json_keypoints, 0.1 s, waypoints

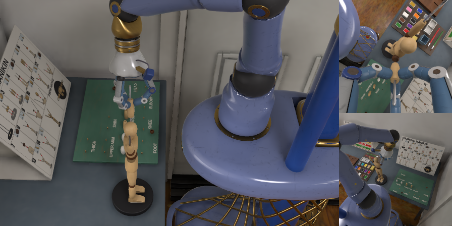R 371 64 345, -4 35 -94, 100 9 0, 11, tips 0 -14 132, 12 7 132, -12 7 132. Base. Camera 315 808 1160, -4 -66 -75, -100 1 5
{"arm": {"points": [375.5, 21.8, 457.6, 355.6, 62.3, 345.3, 386.9, 65.0, 345.2], "thumb": [0.0, -14.4, 131.7], "index": [11.7, 6.6, 132.0], "middle": [-11.5, 6.6, 132.1]}, "base": [0.0, 0.0, 0.000]}

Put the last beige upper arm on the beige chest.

{"arm": {"points": [380.7, 27.7, 442.1, 361.2, 68.5, 330.5, 381.1, 70.7, 329.6], "thumb": [0.0, -7.3, 127.7], "index": [1.6, -0.2, 124.0], "middle": [-1.8, 0.7, 124.6]}, "base": [-0.4, 0.5, 0.000]}
